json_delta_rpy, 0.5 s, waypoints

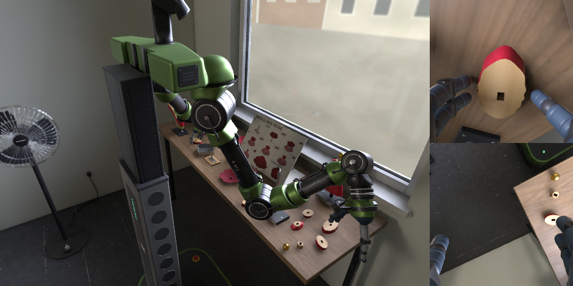R 306 -621 1082, -8 4 -100, 42 91 0, 126, tips 0 -75 146, 12 74 147, -12 74 147. L 465 618 820, -9 32 -94, -94 -33 -2, 72, tips 0 45 145, 12 -44 146, -12 -44 146. Base. Camera -338 -865 1737, 48 73 -49, 83 -56 -2

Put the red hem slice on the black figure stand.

{"right": {"position": {"x": -0.4, "y": -0.3, "z": -0.1}, "rotation": {"roll": 0.1, "pitch": 0.0, "yaw": 0.0}, "thumb": {"thumb_x": 0.0, "thumb_y": 0.1, "thumb_z": 0.1}, "index": {"index_x": 0.0, "index_y": -0.1, "index_z": 0.0}, "middle": {"middle_x": 0.0, "middle_y": -0.1, "middle_z": 0.0}}, "left": {"position": {"x": -0.6, "y": -0.9, "z": -0.7}, "rotation": {"roll": -0.1, "pitch": -0.1, "yaw": 0.0}, "grip": 0.38, "thumb": {"thumb_x": 0.0, "thumb_y": -12.0, "thumb_z": 0.0}, "index": {"index_x": 0.0, "index_y": 12.0, "index_z": 0.0}, "middle": {"middle_x": 0.0, "middle_y": 12.0, "middle_z": 0.0}}, "base": {"forward": 0.0, "left": -0.1, "turn_left": 0.0}}
